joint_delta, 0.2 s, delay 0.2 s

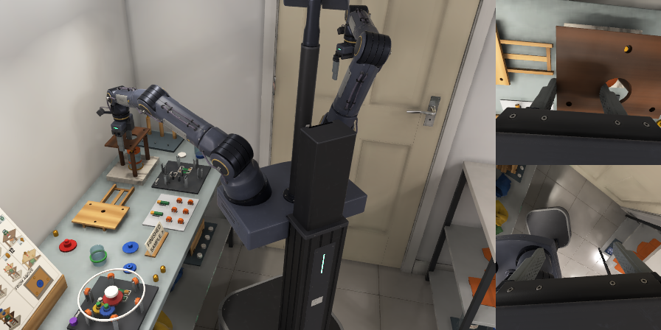R joints 44 -23 18 100 -11 93 -28, 241 -368 509, 0 0 -100, 0 -100 0, 110. L joints 23 63 7 37 -27 73 38, 631 440 181, 0 0 -100, 79 -62 0, 65. Torso joints 581. Base. Camera -1039 692 1165, 74 -37 -56, -44 -90 2

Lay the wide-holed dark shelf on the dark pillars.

L506516497504500478500490 B500500500
